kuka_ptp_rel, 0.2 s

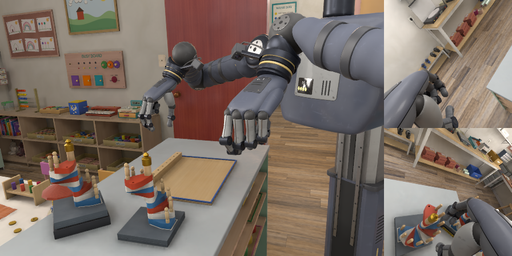R joints 23 73 -12 139 59 -86 50, 420 -299 320, 0 0 -100, 100 0 0, 44, tips 15 17 124, 24 76 125, 6 76 125, -10 40 66, -21 39 60. L joints 84 38 -73 131 57 -108 92, 453 115 353, 0 0 -100, -98 -18 0, 9, tips 18 -30 106, 18 -64 107, 7 -44 74, -10 -40 66, -22 -39 59. Torso joints 796. Base. Camera 782 494 541, -49 -83 -26, -85 52 -5

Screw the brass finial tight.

END
